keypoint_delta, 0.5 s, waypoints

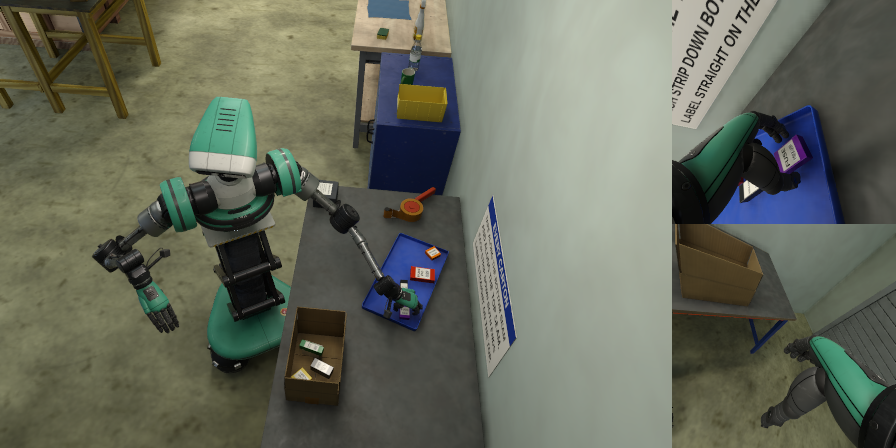R -515 1378 776, 0 100 0, 65 0 -76, 96, tips 15 -10 123, 21 104 124, 4 104 126, -12 105 122, -28 103 103. L 330 1650 960, 2 98 18, -99 0 10, 56, tips 15 -12 124, 24 -82 125, 7 -82 125, -10 -41 66, -21 -39 59. Base. Camera 2457, 2 76 65, 100 -3 0

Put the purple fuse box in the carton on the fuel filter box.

R500500500503500497497500504t500500500i500501500r500500500l500500500 L500507501505499499496499500t500500500i500500500m500501500l500500500 B500500500
